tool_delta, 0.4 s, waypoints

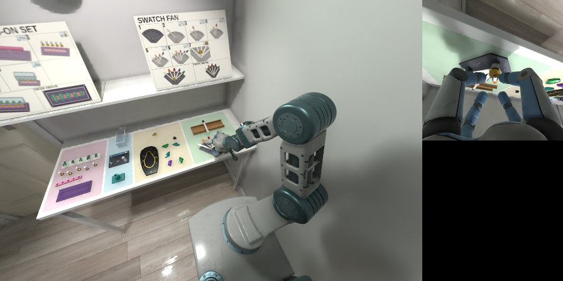R 19 660 514, -38 76 53, -91 -40 -9, 42, tips 0 -31 157, 31 0 157, 0 30 157, -30 0 157. Base. Camera 726, 0 77 64, 100 0 0

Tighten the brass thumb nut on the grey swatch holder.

R503498498514533440502t500500501i500500501m500501500r499500500 B500500500
